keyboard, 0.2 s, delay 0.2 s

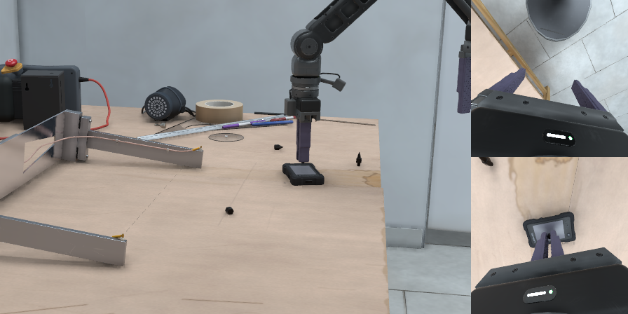R 166 464 1794, 0 100 0, 17 0 -99, 9. L 440 256 1303, 0 100 0, 58 0 -81, 110. Camera 518, 0 25 97, 100 -1 0

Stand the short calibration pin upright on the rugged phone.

R> s1 x8
